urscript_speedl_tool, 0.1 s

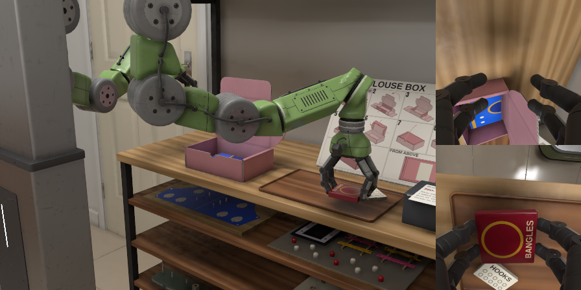R 313 439 1114, 0 100 0, -81 0 58, 69, tips 18 -44 147, 18 41 147, -18 41 147, -18 -44 147. L -113 309 1589, 37 92 12, 62 -34 71, 54, tips 19 35 146, 18 -35 147, -18 -35 147, -18 35 147. Base. Camera 1266, 0 28 96, 100 1 0

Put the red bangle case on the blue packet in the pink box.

speedl(in_tool([-0.055, 0.251, -0.076, 0.00, -0.01, 0.09]), a=5) # right
rq_move(146) # right
set_thumb([0.000, 0.000, 0.000]) # right
set_index([0.000, 0.000, 0.000]) # right
set_middle([0.000, 0.000, 0.000]) # right
set_ring([0.000, 0.000, 0.000]) # right
speedl(in_tool([0.000, 0.000, 0.000, 0.00, 0.00, 0.00]), a=5) # left
rq_move(146) # left
set_thumb([0.000, 0.000, 0.000]) # left
set_index([0.000, 0.000, 0.000]) # left
set_middle([0.000, 0.000, 0.000]) # left
set_ring([0.000, 0.000, 0.000]) # left
set_base([0.000, 0.000, 0.00])
